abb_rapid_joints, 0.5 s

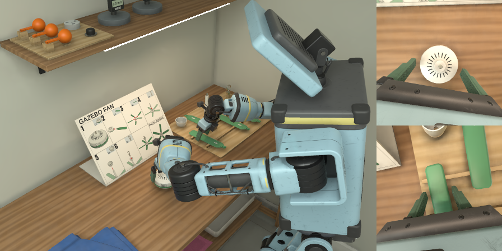R joints 25 37 -21 103 -154 88 45, 462 -362 33, 31 -13 -94, -37 -93 0, 60. L joints 83 10 -99 74 -115 57 31, 523 -29 52, 26 -22 -94, -65 -76 0, 110. Torso joints 504. Base. Camera 81 1058 1098, 25 -79 -57, -95 -31 0
T_ROB_R: MoveAbsJ [25.1,37.1,-20.5,103.0,-154.2,87.8,45.1], vmax, fine, tool0;
T_ROB_R: g_MoveTo 60.2;
T_ROB_L: MoveAbsJ [82.7,9.6,-98.6,73.9,-115.0,56.9,31.3], vmax, fine, tool0;
T_ROB_L: g_MoveTo 110.0;
Set_torso [504.1];
Set_base [0.0,0.0,0.0];

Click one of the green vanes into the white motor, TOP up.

T_ROB_R: MoveAbsJ [24.9,36.9,-20.7,102.5,-154.4,87.1,44.9], vmax, fine, tool0;
T_ROB_L: MoveAbsJ [81.2,9.0,-99.1,72.0,-115.7,55.4,30.7], vmax, fine, tool0;
Set_base [-0.1,-0.2,0.0];
